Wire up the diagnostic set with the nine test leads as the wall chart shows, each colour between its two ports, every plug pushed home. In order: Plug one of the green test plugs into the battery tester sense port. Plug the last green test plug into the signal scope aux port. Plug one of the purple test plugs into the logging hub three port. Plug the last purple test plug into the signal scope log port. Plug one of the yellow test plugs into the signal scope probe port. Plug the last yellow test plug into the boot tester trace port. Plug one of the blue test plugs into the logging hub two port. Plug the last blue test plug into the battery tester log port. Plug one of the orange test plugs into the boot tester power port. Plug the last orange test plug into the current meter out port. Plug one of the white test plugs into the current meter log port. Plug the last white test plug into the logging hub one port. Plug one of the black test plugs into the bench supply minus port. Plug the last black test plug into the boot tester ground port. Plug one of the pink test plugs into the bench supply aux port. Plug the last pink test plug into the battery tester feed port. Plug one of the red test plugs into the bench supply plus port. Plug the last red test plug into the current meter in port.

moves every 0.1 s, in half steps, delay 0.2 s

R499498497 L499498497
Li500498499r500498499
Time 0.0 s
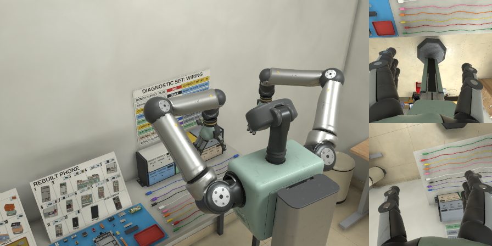C530 R595738644500600500411500454126t500425645i523574647m500574647r477574647e652653595 L522727574500600500589500545126t500576645i523426647m500426647r477426647e474643517

Li500490495r500490495
Li500486493r500486493
L500500496i500480489r500480489
Li500485491r500485491
Li500487491r500487491
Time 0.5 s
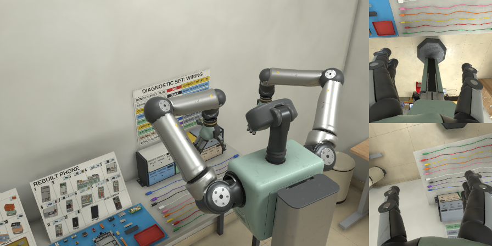C530 R595738644500600500411500454126t500425645i523574647m500574647r477574647e651653595 L522727574500600499589500545126t500576645i523416642m500426647r477416642e474643517

Li500491492r500491492
hold
Li500496497r500496497
Ri500503499r500503499
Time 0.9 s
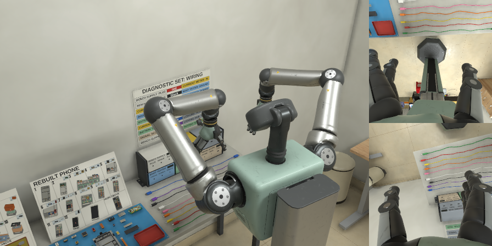C530 R595738644500600500411500454126t500425645i523574647m500574647r477574647e651653595 L522728574500600499589500545126t500576645i523400631m500426647r477400631e474643517

Ri500511495r500511495
Ri500517491r500517491
Ri500521487r500521487
Ri500517489r500517489
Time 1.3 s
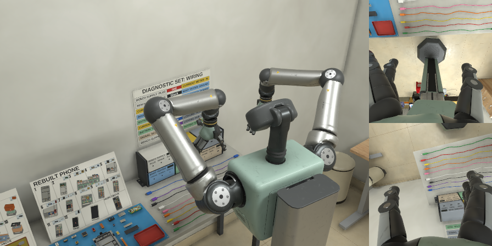C530 R595738644500600500411500454126t500425645i523582643m500574647r477582643e651653595 L522728574500600499589500545126t500576645i523397629m500426647r477397629e474643517

Ri500512492r500512492
Ri500507494r500507494
Ri500504496r500504496
hold
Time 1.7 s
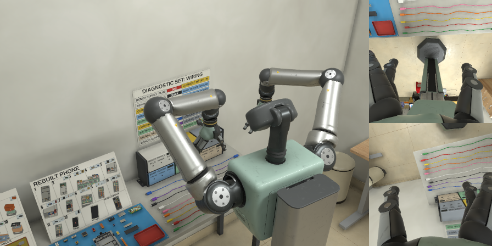C530 R595738644500600500411500454126t500424645i523600632m500574647r477600632e651653595 L522728574500600499589500545126t500576645i523397629m500426647r477397629e474643517

R500494496 L499496497
R500486496e496488503 L499486497e501488503
R499474497e496474505 L499474497e499474502
R499462497e494464504 L500462496e498464504
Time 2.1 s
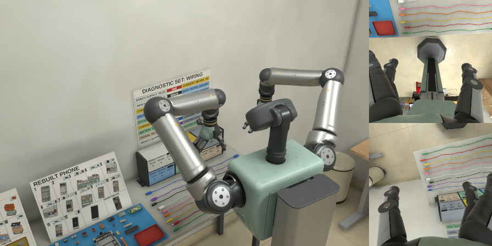C530 R595737644500600500411500454126t500424645i523602629m500574647r477602629e652652595 L522726574500600499589500545126t500576645i523397629m500426647r477397629e474642516

R500452496e495458502 L500454496e502460501
R500446496e494454499 L499448497e503456499
R499448497e493454501 L499450497e503456499
R499454497e493458501 L500454496e501458503
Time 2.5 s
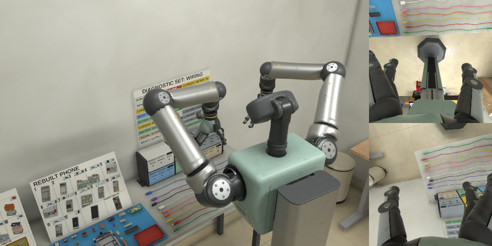C530 R595729644500600500411500454126t500424645i523603629m500574647r477603629e652645595 L522718574500600499589500545126t500576645i523397629m500426647r477397629e474635516

R497458496e495460502 L499458497e501460503
R497458496e495460502 L499458497e501462503
R499460497e496462503 L499460497e499462502
R500458496e496462503 L500460496e499462502
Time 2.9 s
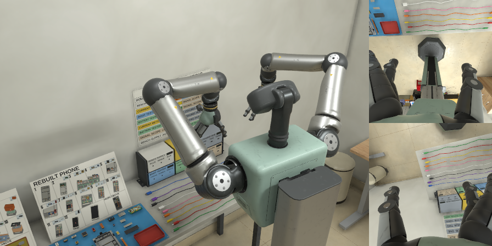C530 R595719644500600500411500454126t500424645i523603629m500574647r477603629e651636594 L522708574500600499589500545126t500576645i523397629m500426647r477397629e474626516

R500458496e495462502 L500460496e501462503
R500458496e495460502 L500460496e501462503
R499460497e494462504 L499462497e500462504
R499460497e496462505 L497462496e498462504
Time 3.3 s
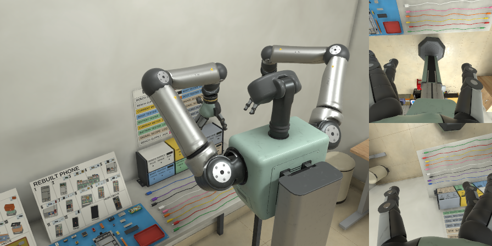C530 R595709644500600500411500454126t500424645i523603629m500574647r477603629e651625594 L522698574500600499589500545126t500576645i523397629m500426647r477397629e474615516

R499456497e495458502 L499456497e499460502
R500458496e495460502 L500458496e501460503
R500462496e496464505 L500464496e500462504
R500472496e497466507 L500472496e497466507
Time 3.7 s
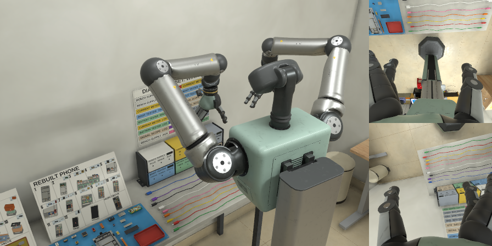C530 R595701644500600500411500454126t500424645i523603629m500574647r477603629e651618594 L522690574500600500589500545126t500576645i523397629m500426647r477397629e474608516

R499484497e495480506 L499484497e497480507
R499494497
hold
hold
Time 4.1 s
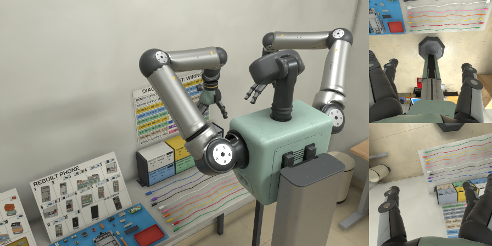C530 R595697644500600500411500454126t500424645i523603629m500574647r477603629e652611595 L522686574500600499589500545126t500576645i523397629m500426647r477397629e474601517

hold
hold
R499514488t500503500m500497500 L492514489501486498500t500497500m500504500
R498530481t500507500m500493500 L483534485499468497500t500493500m500507500
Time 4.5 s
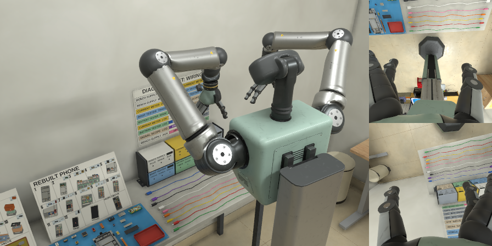C530 R595697644500600500411500454126t500424645i523603629m500574647r477603629e652611595 L522686574500600499589500545126t500576645i523397629m500426647r477397629e474601517

R498524486t500510500m500490500 L473552483497454496500t500490500m500510500
Rt500511500m500490500 L466564479495444496500t500489500m500510500
Rt500510499m500490499 L465568477498438495500t500490500m500510500
Rt500508500m500490500 L465570475498436495500t500492500m500511500e450550494
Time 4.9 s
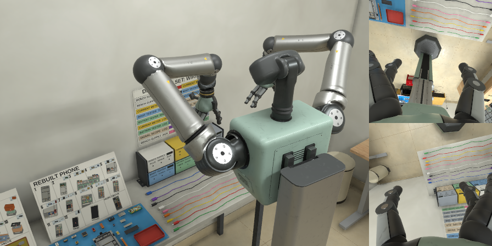C530 R595701642500600500411500454115t500432645i523603629m500565647r477603629e653613596 L518695572502600498574500567115t500568645i523397629m500435647r477397629e468606517

Rt500506500m500489500 L467570476498438495500t500494500m500511500e455548492
Rt500506500m500489500 L467570476498438495500t500494500m500511500e456550490
Rt500506500m500489500 L467570476498438495500t500494499m500511500
Rt500507500m500489500 L467568476498438495500t500493499m500511500
